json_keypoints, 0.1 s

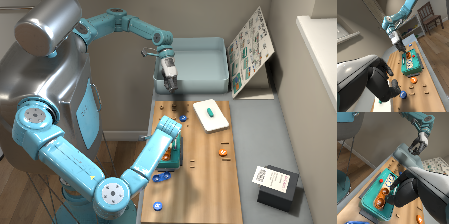R 414 -47 116, -7 2 -100, 3 100 1, 9, tips 15 30 124, 15 64 125, 7 44 73. L 421 198 168, -1 -24 -97, -42 88 -22, 6, tips 18 -32 106, 18 -62 108, 6 -43 74. Base. Camera 513 -891 1067, -7 73 -68, 100 5 -5
{"right": {"points": [422.5, -49.3, 235.7, 413.7, -62.1, 115.8, 414.7, -32.7, 116.2], "thumb": [15.0, 29.5, 123.9], "index": [15.1, 64.3, 125.2], "middle": [6.7, 43.6, 73.4]}, "left": {"points": [422.1, 227.1, 284.6, 415.8, 209.1, 165.4, 426.5, 186.6, 171.0], "thumb": [18.0, -32.2, 106.1], "index": [17.8, -62.2, 107.7], "middle": [6.4, -43.3, 74.1]}, "base": [0.0, 0.0, 0.000]}

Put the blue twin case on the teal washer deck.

{"right": {"points": [419.0, -63.8, 233.8, 408.9, -78.0, 114.0, 415.6, -47.2, 114.0], "thumb": [15.1, 27.9, 123.9], "index": [15.6, 65.0, 125.1], "middle": [6.7, 43.6, 74.4]}, "left": {"points": [421.4, 227.6, 262.4, 415.9, 209.1, 143.3, 426.7, 186.4, 149.1], "index": [17.6, -62.0, 107.5], "middle": [6.4, -43.4, 74.3]}, "base": [-0.1, -0.1, 0.000]}
